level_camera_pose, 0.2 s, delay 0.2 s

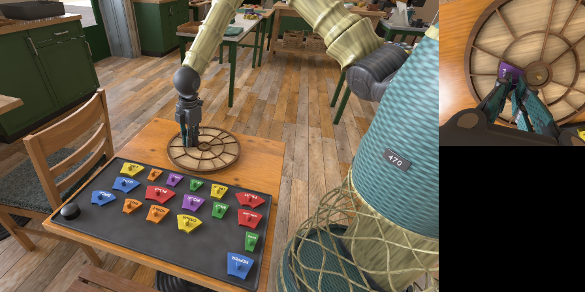R -95 511 704, 0 100 0, 70 0 -71, 12. Base. Camera 1299, 2 61 80, 100 -3 0
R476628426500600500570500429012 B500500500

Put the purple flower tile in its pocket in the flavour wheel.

R476628426500600500570500429022
